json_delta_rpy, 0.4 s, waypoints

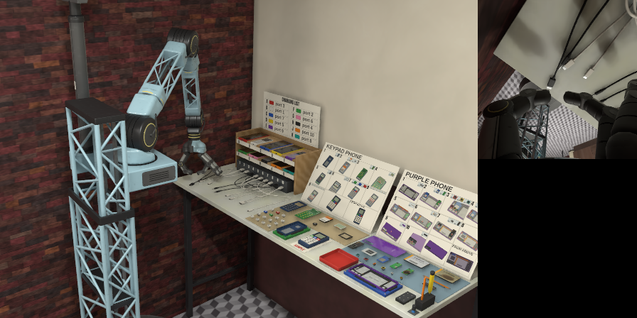R 531 348 57, -9 -15 -99, 72 -70 4, 21, tips 0 -23 158, 30 124 157, 0 21 160, -30 125 157. Camera -784 -1840 1063, 55 76 -34, 81 -58 1

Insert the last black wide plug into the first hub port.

{"arm": {"position": {"x": 3.8, "y": 12.3, "z": -17.7}, "rotation": {"roll": -1.2, "pitch": -1.5, "yaw": -21.5}, "thumb": {"thumb_x": 0.0, "thumb_y": -0.6, "thumb_z": 0.2}, "index": {"index_x": 0.0, "index_y": 0.7, "index_z": -0.7}, "middle": {"middle_x": 0.0, "middle_y": -0.2, "middle_z": -0.1}, "ring": {"ring_x": 0.0, "ring_y": 0.6, "ring_z": 0.2}}}
